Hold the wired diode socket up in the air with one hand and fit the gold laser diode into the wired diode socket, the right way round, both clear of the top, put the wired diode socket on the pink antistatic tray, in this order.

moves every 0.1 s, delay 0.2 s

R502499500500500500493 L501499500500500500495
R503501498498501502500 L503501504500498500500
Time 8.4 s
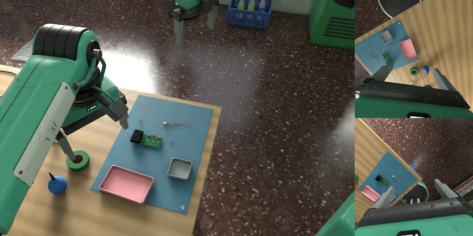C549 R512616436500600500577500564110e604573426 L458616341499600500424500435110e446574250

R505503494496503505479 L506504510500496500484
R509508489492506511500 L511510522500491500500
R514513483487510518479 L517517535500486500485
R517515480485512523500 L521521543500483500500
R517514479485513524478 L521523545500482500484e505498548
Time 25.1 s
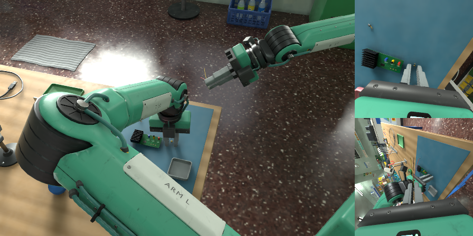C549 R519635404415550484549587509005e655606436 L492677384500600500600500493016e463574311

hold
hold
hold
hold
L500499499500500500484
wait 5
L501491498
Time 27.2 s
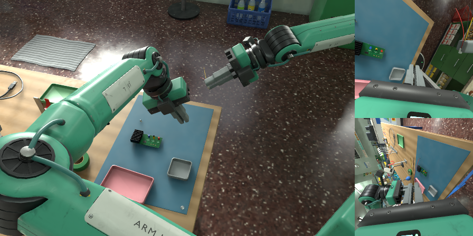C549 R519635404415550484549587509005e655606436 L504648384549587503587451501004e453577296

L523478506504495470500
L524481510504495475500
L524485514503496481500
L520491513502498489500
L514496510
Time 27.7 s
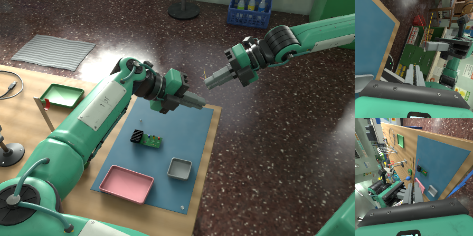C549 R519635404415550484549586509005e656606436 L516636388584552514552415503004e447595291

L507498505e504498510
hold
hold
hold
hold
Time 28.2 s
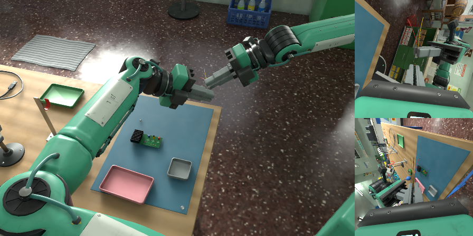C549 R519635404415550484549587509005e655606436 L520635392587546515546411503004e449598295

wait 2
L500499502498499502500
L500499505496497503500
L501498506496497503500
L500499505498498503500
hold
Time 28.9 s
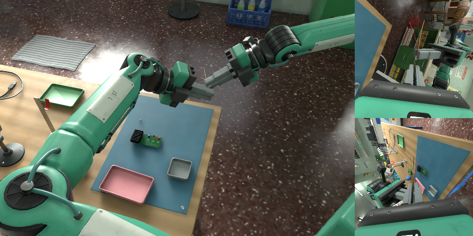C549 R519635404415550484549587509005e656606436 L520634394585550515549413508004e450595297

hold
hold
hold
L501499499499500500500
hold
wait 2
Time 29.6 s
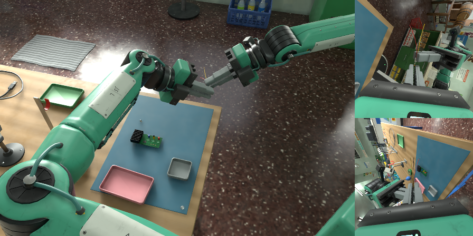C549 R519635404415550484549587509005e655606436 L520634395584551516550414509004e450594298

L500499499
L501498500
hold
hold
hold
hold
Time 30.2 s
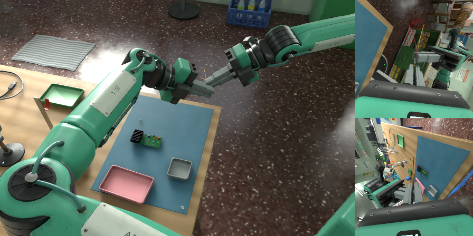C549 R519635404415550484549587509005e656606436 L520634395584551515550414510004e450594298

hold
hold
hold
L500500499500499500500
L499500498
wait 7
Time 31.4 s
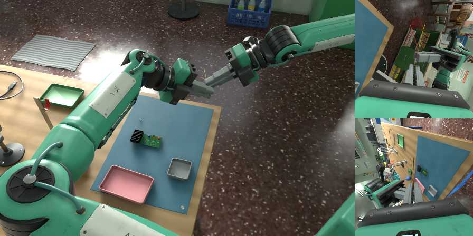C549 R519635404415550484549587509005e656606436 L520634395584551516550414510004e450594297

L501499499501500500500
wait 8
L500499500
hold
L500499501
L500499502
hold
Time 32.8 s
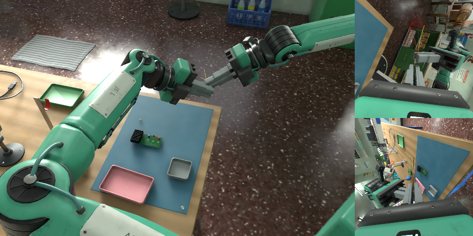C549 R519635404415550484549587509005e656606436 L520634396584551517550414510004e450594298

L500499500
hold
hold
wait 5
L500499501
L500499502
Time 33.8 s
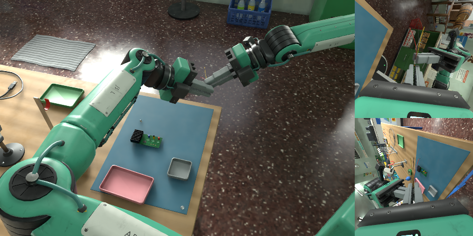C549 R519635404415550484549587509005e656606436 L520634396584551516550414510004e451594298

L500499502501499500500
L500499502
hold
hold
hold
hold
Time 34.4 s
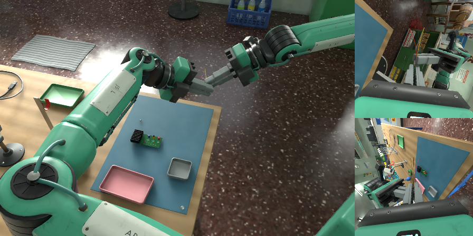C549 R519635404415550485549586509005e656606436 L520634397584551517550414509004e451595299

hold
hold
hold
L500499501
hold
hold
hold
hold
hold
hold
hold
hold
L499499501
hold
hold
L500499501
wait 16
L499498501
hold
hold
hold
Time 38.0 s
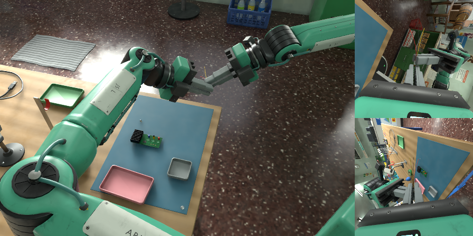C549 R519635404415550485549587509005e656606436 L520634398584551516550414509004e451595299

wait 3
L500499498
L500499497
L500499497
L500499497
hold
hold
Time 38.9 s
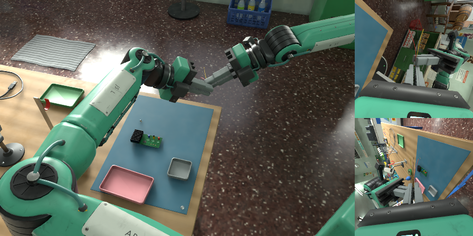C549 R519635404415550484549587509005e655606436 L520634397584551517550414509004e451595299

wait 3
L500499498500500500510
L500499498500500500507
hold
hold
L502499498
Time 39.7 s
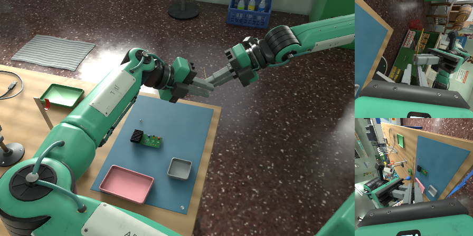C549 R519635404415550484549587509005e655606436 L520634397584551517550414509012e451595298

L503500495
L502500495500500500489
hold
L501499498
hold
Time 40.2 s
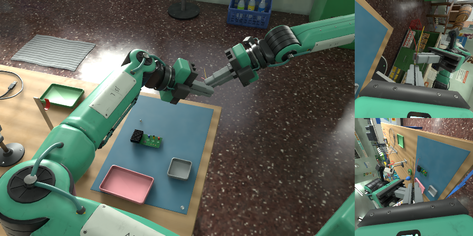C549 R519635404415550484549587509005e656606436 L520634396584551517550414510000e450595298

L501499499
L500499501
L500499502
L500499501
L500499501
L500499501
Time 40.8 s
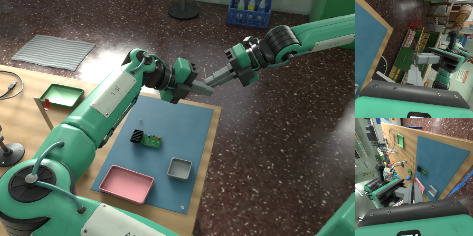C549 R519635404415550484549587509005e656606436 L520634397584551517550414510000e450595298

L500499501
hold
hold
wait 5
L499499501
hold
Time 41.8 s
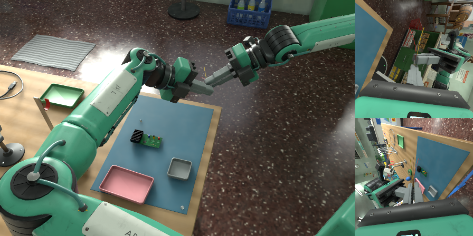C549 R519635404415550485549586509005e656606436 L520634397584551517550414510000e451595299

L499499501
hold
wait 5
R498500496501498499500 L497498492500499501522
R494501495502496497500 L491497482
R485504484507492491500 L477494467
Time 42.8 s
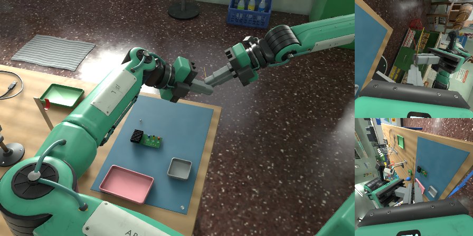C549 R519635404415550484549586509005e656606436 L520634397584551517550414510000e451595299

R476507471512486485500 L464491456e485497456
R472508465516484483500 L455489453e486497450
R473509465518484484500 L453488454e489500451
R475509467519484486500 L454488456e493499457
R476509468519484488500 L454488458500501500500e496499460
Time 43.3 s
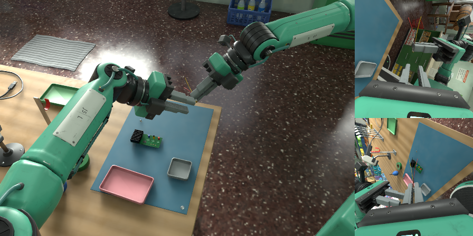C549 R508639392433571480562569537005e635598438 L503631377584552518551414510022e444593279

R475509468520484489500 L452487459e497502462
R474510468520484491500 L451488459e499501465
R473510467520485494500 L451489460
R473513467520485495500 L453489462
R472514467520486497500 L457488466
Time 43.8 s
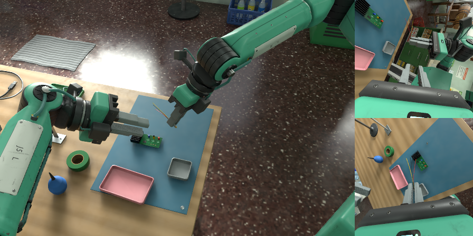C549 R492646373455589494554532578005e594584426 L474624352584551518550414510022e442593251

R472517467519487498500 L463490471
R470521465516489500500e451499459 L474493479e500498493
R470527465512491501500e455507460 L485495488
R476533470506495501500 L494497495
R483536478
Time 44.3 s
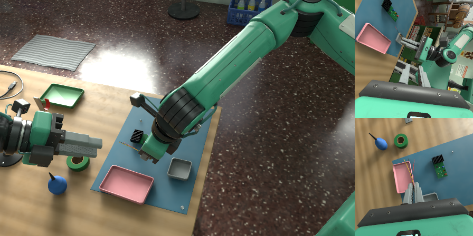C549 R476655356458590513536503593005e571581409 L457620339584551518550414510022e443594242

R491529488
R498518496
R501508499
R502502500
hold
